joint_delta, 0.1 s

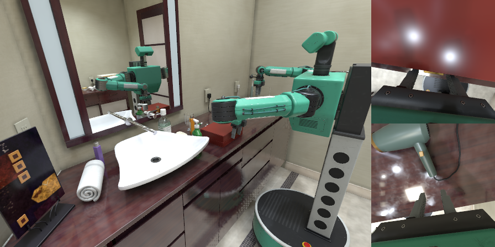R joints 105 74 -97 106 -84 95 -140, 525 -448 178, 1 0 -100, -12 -99 0, 35. L joints 93 56 -106 138 -107 79 -100, 411 213 51, 14 0 -99, -6 -100 -1, 64. Torso joints 589. Base. Camera -49 1236 569, 61 -70 -37, -77 -64 -4

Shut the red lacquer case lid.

L501499501499503501499500 B500500500
